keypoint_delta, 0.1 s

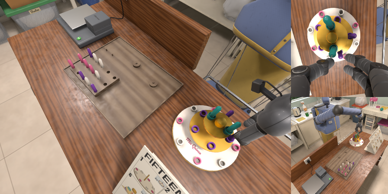R 285 401 121, 3 100 3, 87 -4 49, 23, tips 0 -24 177, 15 23 178, -15 21 178. Camera 594, 0 86 50, 100 0 0

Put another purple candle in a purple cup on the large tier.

R489451505496500498503499504t500500500i500500500m500500499
